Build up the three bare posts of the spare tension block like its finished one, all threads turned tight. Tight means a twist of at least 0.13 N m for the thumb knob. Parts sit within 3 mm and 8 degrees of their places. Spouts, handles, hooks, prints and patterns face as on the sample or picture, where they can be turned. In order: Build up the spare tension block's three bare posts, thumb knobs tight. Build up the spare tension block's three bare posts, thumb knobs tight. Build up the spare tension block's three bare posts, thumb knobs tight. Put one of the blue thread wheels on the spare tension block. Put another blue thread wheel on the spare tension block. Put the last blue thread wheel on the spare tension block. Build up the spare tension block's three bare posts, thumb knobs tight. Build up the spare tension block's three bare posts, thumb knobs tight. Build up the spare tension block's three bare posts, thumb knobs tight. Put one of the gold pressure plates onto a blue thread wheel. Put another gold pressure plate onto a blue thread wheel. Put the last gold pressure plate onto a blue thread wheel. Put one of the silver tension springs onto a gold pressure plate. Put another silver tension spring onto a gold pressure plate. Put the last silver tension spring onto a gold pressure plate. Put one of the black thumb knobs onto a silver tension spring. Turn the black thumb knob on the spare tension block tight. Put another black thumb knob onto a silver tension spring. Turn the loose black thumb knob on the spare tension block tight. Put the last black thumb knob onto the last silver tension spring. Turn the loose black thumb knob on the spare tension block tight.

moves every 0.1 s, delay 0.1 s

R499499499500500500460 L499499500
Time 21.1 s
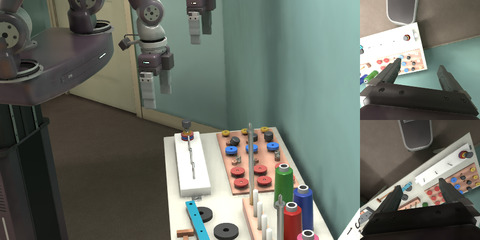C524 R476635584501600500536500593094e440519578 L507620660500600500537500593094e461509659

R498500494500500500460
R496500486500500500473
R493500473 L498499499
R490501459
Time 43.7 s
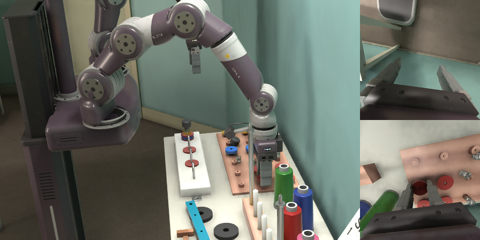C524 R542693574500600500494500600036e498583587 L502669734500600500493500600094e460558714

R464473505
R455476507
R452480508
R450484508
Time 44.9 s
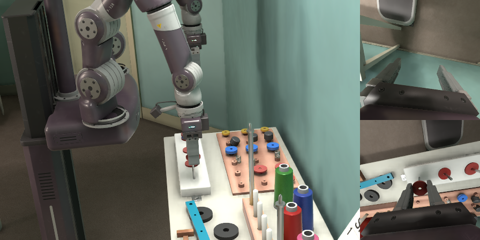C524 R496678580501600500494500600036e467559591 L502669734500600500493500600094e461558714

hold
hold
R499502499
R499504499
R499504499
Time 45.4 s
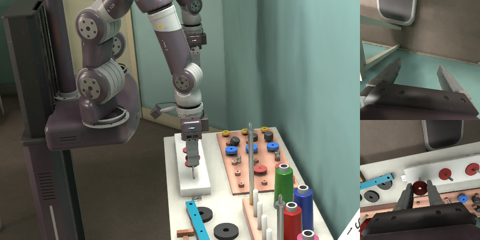C524 R496679579500600500494500600036e467559591 L502669734500600500493500600094e461558714

R498504499
R498503499
R499503500
R500504500
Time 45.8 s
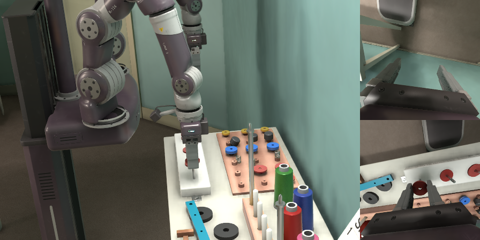C524 R495681579500600500494500600036e469560590 L502669734500600500493500600094e461558714

R500508500
R499515500
R499521500
R499519500
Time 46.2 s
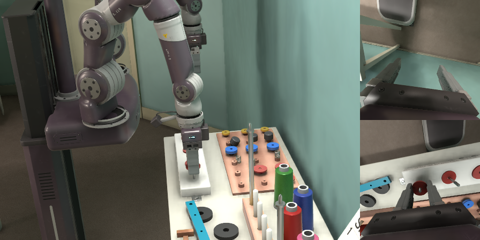C524 R496686579500600500494500600036e472563589 L502669734500600500493500600094e461558714

R499514500500500500513
R499507500
hold
hold
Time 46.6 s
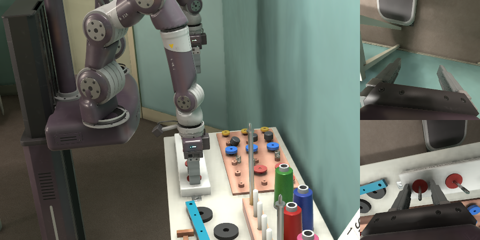C524 R496692579500600500494500600049e477567586 L502669734500600500493500600094e461558714

hold
hold
R499490500
R500480501
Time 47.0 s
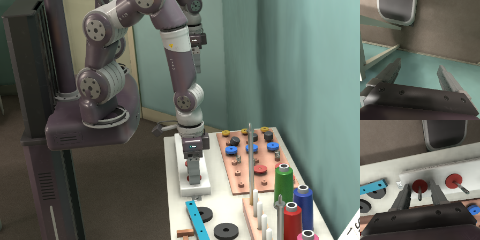C524 R495691579500600500494500600049e477567587 L502669734500600500493500600094e461558714

R505468507
R511462515
R519469526
R526481535
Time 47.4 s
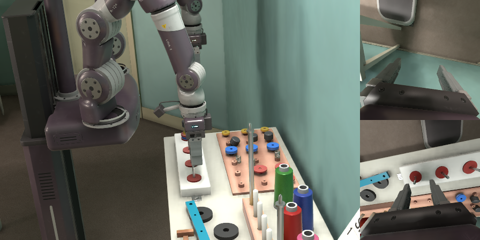C524 R499677584500600499494501600049e469559593 L502669734500600500493500600094e461558714

R530494539
R531503540
R530510540
R529515540
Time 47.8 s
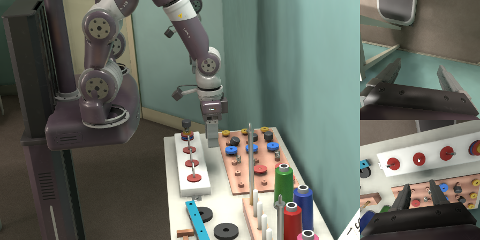C524 R511676601500600499494501600049e472559602 L502669734500600500493500600094e461558714

R528521538
R526524534
R518522524
R510518514
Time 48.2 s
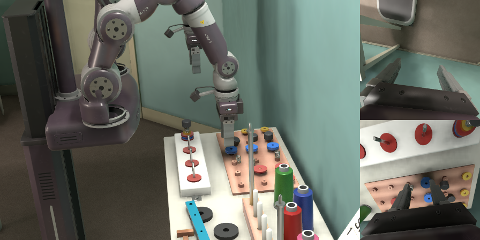C524 R522685617499600499494501600049e484568611 L502669734500600500493500600094e461558714

R504510506
R500503502
hold
hold
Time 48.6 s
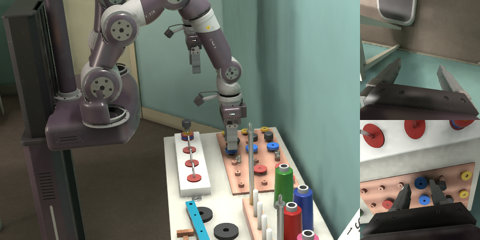C524 R524689620500600500494500600049e488572613 L502669734500600500493500600094e461558714

R500507500
R500513501
R500512501
R499508500
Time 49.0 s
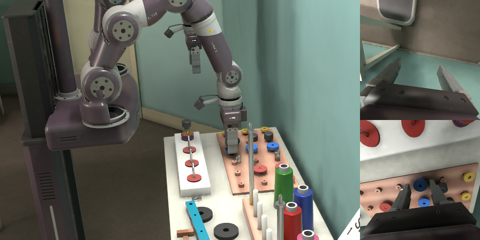C524 R524692620500600500494500600049e490574614 L502669734500600500493500600094e461558714

R499504500
hold
hold
R499499499500500500483
hold
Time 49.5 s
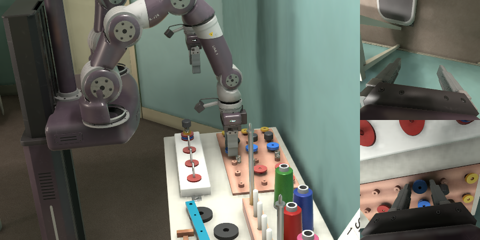C524 R524694620500600500494500600049e492576614 L502669734500600500493500600094e461558714

hold
R499499500
hold
R499499500500500500495
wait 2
R499491500
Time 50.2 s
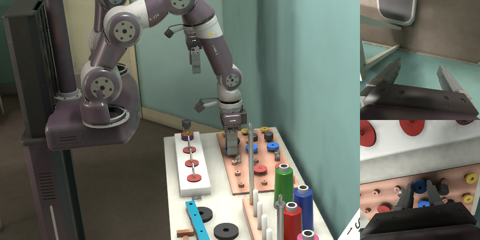C524 R524694620500600500494500600035e491576614 L502669734500600500493500600094e461558714

R496482500
R484474501
R471469501
R462471502500500500500
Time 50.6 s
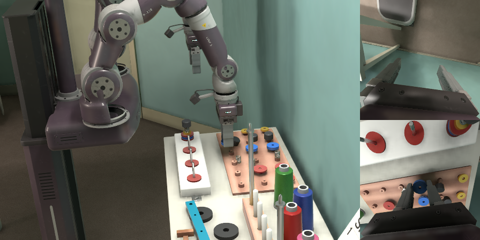C524 R520685621501600500494500600035e486570613 L502669734500600500493500600094e461558714

R456477503
R453484503
R455490503
R466498502
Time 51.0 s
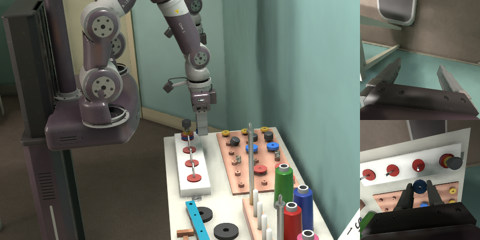C524 R501677621501600500494500600035e470559612 L502669734500600500493500600094e461558714

R478505501
R489505500
hold
hold
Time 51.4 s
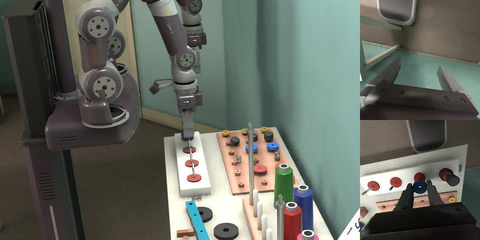C524 R493678622500600500494500600035e465558613 L502669734500600500493500600094e461558714

hold
R500501500
R500503500
R499505499
R499509499
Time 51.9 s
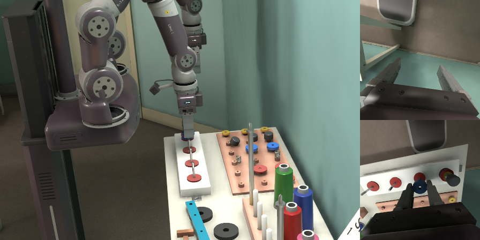C524 R494679622500600500494500600035e466558613 L502669734500600500493500600094e461558714

R499517500
R499523500
R499521499e523514507 Le500501500
R499516499500500499511
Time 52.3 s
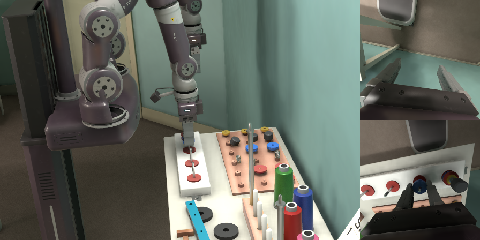C524 R493686622500600500494500600035e472563615 L502669734500600500493500600094e461558714

R499508500
R499502500
R499499499500500500500
hold
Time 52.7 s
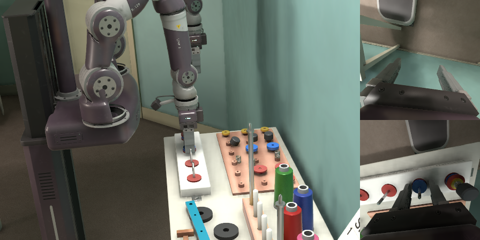C524 R493691622501600500494500600046e477566616 L502669734500600500493500600094e461558714

hold
hold
R500491500
R504484500500500500503
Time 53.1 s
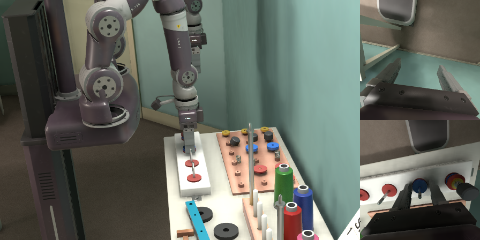C524 R493690622500600500494500600046e477566616 L502669734500600500493500600094e461558714

R520483499
R537487498
R546493497
R549498497
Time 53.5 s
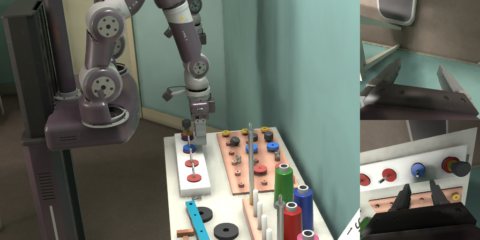C524 R505684621500600500494500600049e476563614 L501669734500600500493500600094e461558714

R549501497
R548503497
R547506497
R545508498
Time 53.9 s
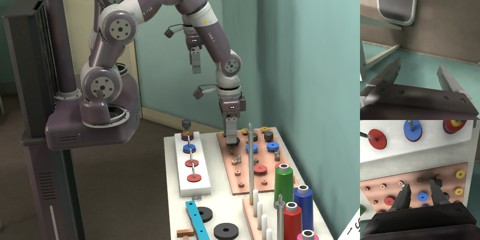C524 R524684621500600500494500600049e486569614 L502669734500600500493500600094e461558714

R534510498
R520510498
R508506499
R502501500
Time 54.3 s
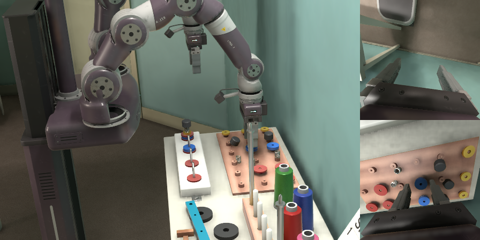C524 R539688621500600500494500600049e495577613 L502669734500600500493500600094e461558714

hold
hold
R499507501
R499513501
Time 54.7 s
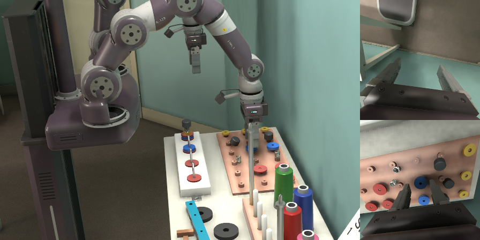C524 R540689621500600500494500600049e496578614 L502669734500600500493500600094e461558714

R499512501
R499508500
hold
hold
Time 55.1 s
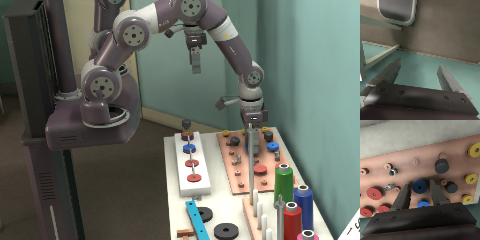C524 R539694621500600499494501600049e498581614 L502669734500600500493500600094e461558714

R500499500
R500499500500500500482
hold
hold
hold
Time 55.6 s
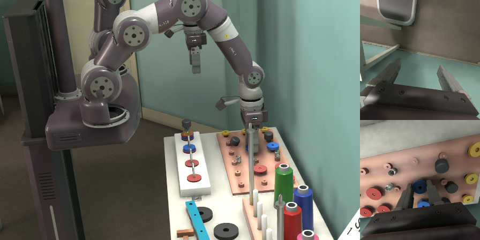C524 R540694621500600499494501600035e498581614 L502669734500600500493500600094e461558714

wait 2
R497491498
R492481496
R477476491
R463475485
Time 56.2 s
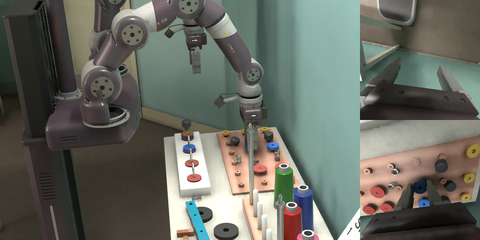C524 R538690621500600500494500600035e496578614 L502669734500600500493500600094e461558714

R455477481
R453481480
R452485480500500501500
R451487479
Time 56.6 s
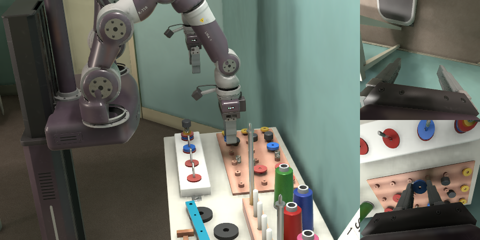C524 R521681613501600500494500600035e482565609 L501669734500600500493500600094e461558714

R450490479
R452494480
R463500485
R477504490
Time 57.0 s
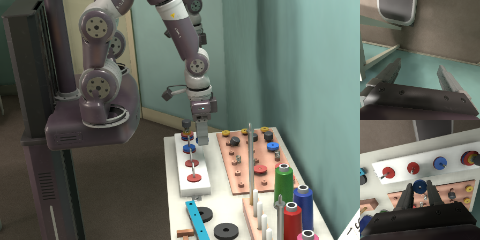C524 R501676603501600500494500600035e468558603 L502669734500600500493500600094e461558714

R488504495
hold
hold
hold
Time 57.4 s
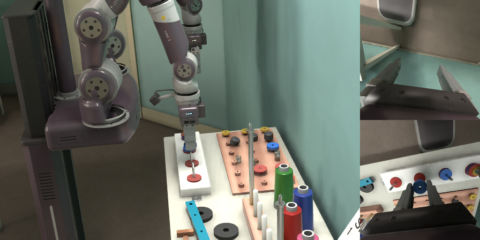C524 R495678600500600500494500600035e466557602 L502669734500600500493500600094e461558714

R499501499
R499503499
R500505499
R499509500
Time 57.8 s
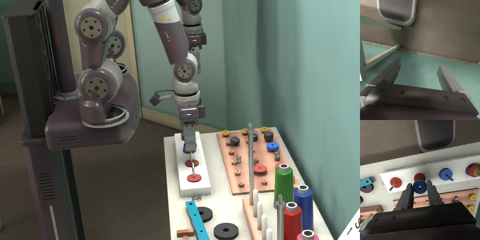C524 R495678600500600500494500600035e466558602 L502669734500600500493500600094e461558714

R499517500
R499523499
R499522499
R499516500500500499511
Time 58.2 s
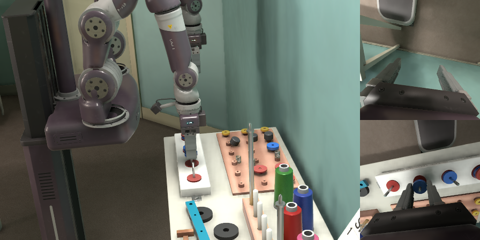C524 R495686600500600500494500600035e474562601 L502669734500600500493500600094e461558714

R499508500
hold
hold
hold
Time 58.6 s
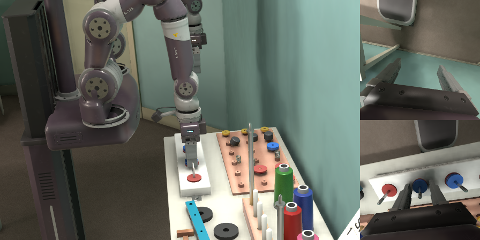C524 R495691600501600500494500600046e478566601 L502669734500600500493500600094e461558714

hold
R502490501
R507482502500500500503
R523483507
R540487513
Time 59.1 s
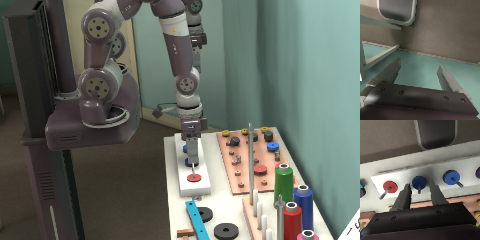C524 R496687601501600500494500600048e475563602 L502669734500600500493500600094e461558714

R549492516
R552497516
R552499515
R551500515
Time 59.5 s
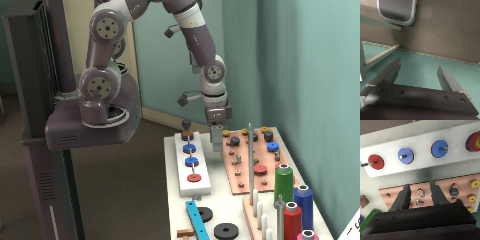C524 R516683608500600499494501600049e481565606 L502669734500600500493500600094e461558714

R551502516
R551505516
R551507516
R548509515
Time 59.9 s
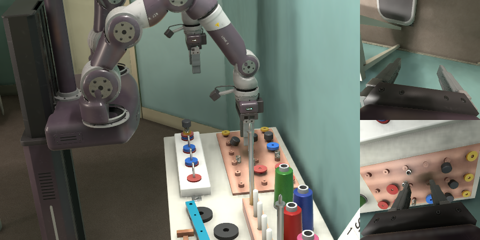C524 R535683615500600499494501600049e493574610 L502669734500600500493500600094e461558714

R536510511
R523511507
R511507503
hold
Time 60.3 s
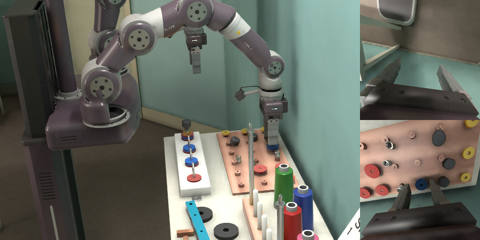C524 R554688621500600499494501600049e502585614 L502669734500600500493500600094e460558714

hold
R499499499
hold
hold
R499506500
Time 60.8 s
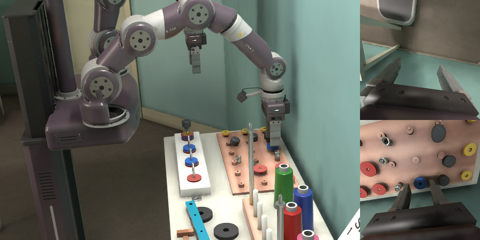C524 R555689622501600500494500600049e503586614 L502669734500600500493500600094e460558714

R499512500
R499512500
R499508500
R499503500
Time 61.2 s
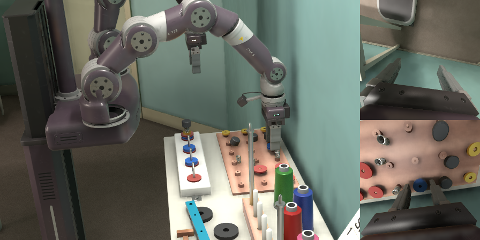C524 R555693622500600500494500600049e504589614 L502669734500600500493500600094e460558714

hold
hold
R500499499500500500483
hold
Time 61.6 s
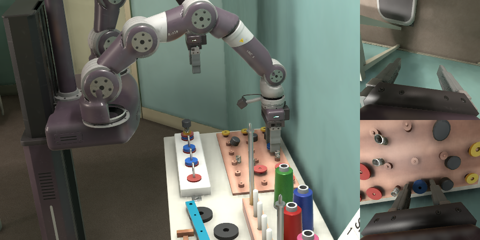C524 R555694622501600500494500600049e504589614 L502669734500600500493500600094e460558714

hold
hold
R499500500500500500496
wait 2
R496491498
R491483495
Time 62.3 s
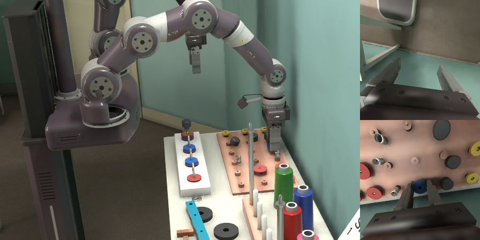C524 R555694622500600500494501600036e504590614 L502669734500600500493500600094e461558714

R479478486
R466478477
R458481473
R456484471
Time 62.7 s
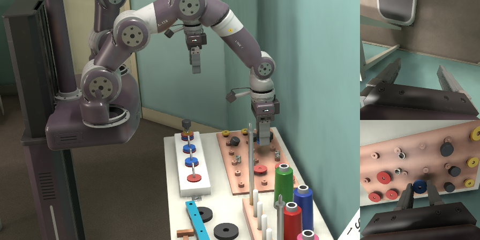C524 R545685614501600500494500600036e498579610 L502669734500600500493500600094e460558714

R456486471
R456488471500500501500
R455490471
R455491471
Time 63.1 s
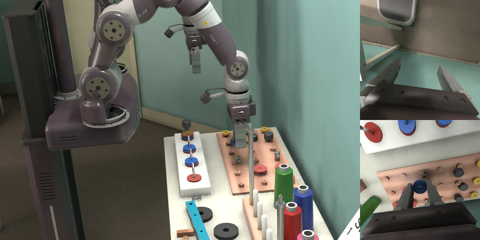C524 R527679601501600500494500600036e485568603 L502669734500600500493500600094e461558714

R455492471
R455493471
R455495471
R457497472
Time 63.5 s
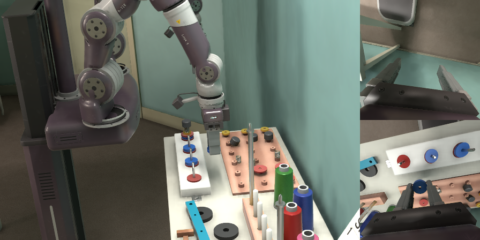C524 R508676588501600500494500600036e473561596 L502669734500600500493500600094e461558714

R466502478
R478505486
R489504493
hold
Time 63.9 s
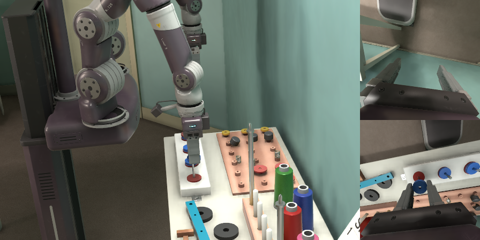C524 R496678579501600500494500600036e466559592 L502669734500600500493500600094e461558714

hold
hold
R499501500
R499503499
